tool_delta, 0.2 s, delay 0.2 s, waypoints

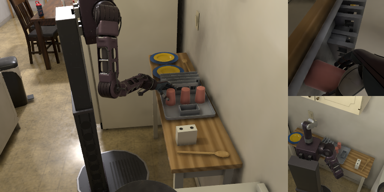R 116 811 1254, 71 60 -37, 44 3 90, 63, tips 12 1 105, 17 77 105, 3 77 106, -11 77 102, -23 77 91. Base. Camera 871, -2 54 84, 100 4 0

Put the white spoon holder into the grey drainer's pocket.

R484498467500500500495t500506500i500497500m500499500r500502500l500502500 B500500500
